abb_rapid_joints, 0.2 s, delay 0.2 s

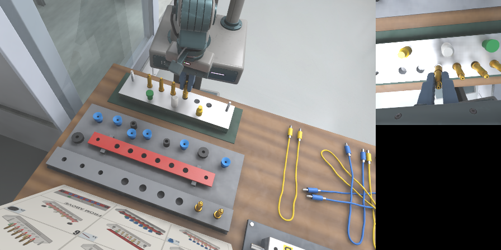R joints -4 2 4 136 0 42 15, 369 40 80, 0 0 -100, -14 -99 0, 11. Torso joints 474. Camera 812 80 588, -53 -2 -85, -18 98 9
MoveAbsJ [-3.6,1.6,3.8,136.2,-0.2,42.0,15.4], vmax, fine, tool0;
g_MoveTo 10.8;
Set_torso [474.4];

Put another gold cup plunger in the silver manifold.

MoveAbsJ [-3.7,3.0,3.9,136.7,-0.3,40.1,15.6], vmax, fine, tool0;
g_MoveTo 0.0;
